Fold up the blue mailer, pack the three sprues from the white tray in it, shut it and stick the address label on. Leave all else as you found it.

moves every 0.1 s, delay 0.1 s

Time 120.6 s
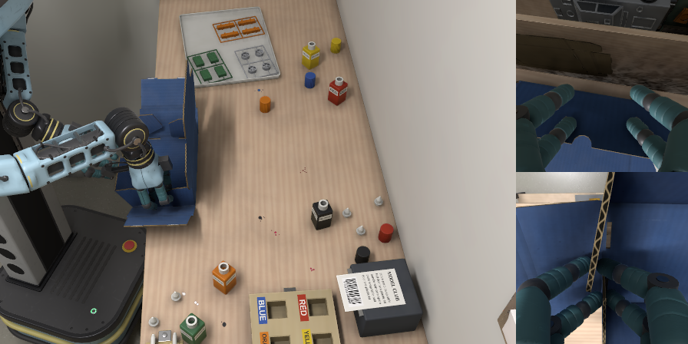C550 R446764454518598501494500600003t518484632i519503627m481509630r481495627e373699413 L415767483583555493497517599051t518534631i519466631m481466631r481534631e356701554

L511495498
L512494500
L512495501
L511496501
L511496501
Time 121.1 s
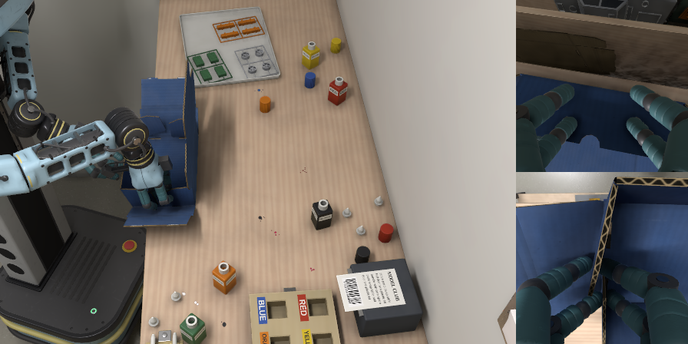C550 R446764454518598501494500600003t518484632i519503627m481509630r481495627e373699413 L420765482583555493497517598051t518534631i519466631m481466631r481534631e357702553

L510497501
hold
Lm500498500
L502499500
Lm500496500
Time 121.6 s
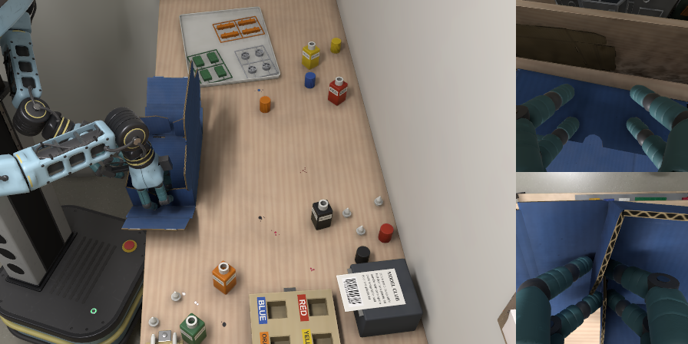C550 R446764454518598501494500600004t518484632i519503627m481509630r481495627e373699413 L422765482583555492497517598051t518534631i519466631m481469631r481534631e357702553

Lm500495500
hold
Rt500511498i500497499r500506499 Lm500494501
Rt500516495i500495499r500507499
Rt500517494i500493498 Lm500494501
Rt501520491i500491498r500509498
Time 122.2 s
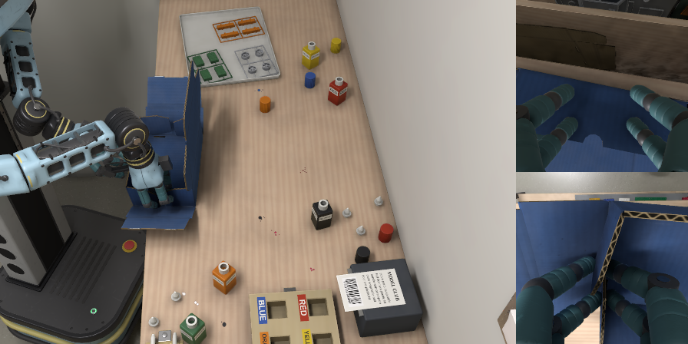C550 R446764454518598501494500600000t518487632i519504627m481508630r481494628e373699413 L422764482583555492497517598051t518534631i519466631m481467631r481534631e358702553

Rt501522488i500490496r500511496
Rt501521487i500488493r500513493
Rt500521487i500487494r500513494 Lm500496500
hold
Lm500497500
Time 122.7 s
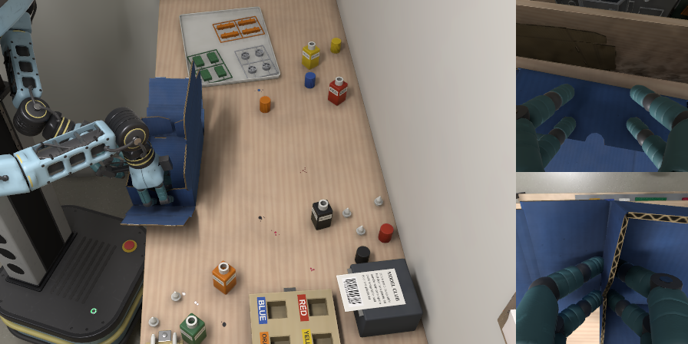C550 R446764454518598501494500600000t519497628i519510630m481509630r481495629e373699413 L423764482583555492497517598051t518534631i519466631m481465631r481534631e358702553

hold
hold
Lm500498500
L497500500m500499500
L490500501
L486500504
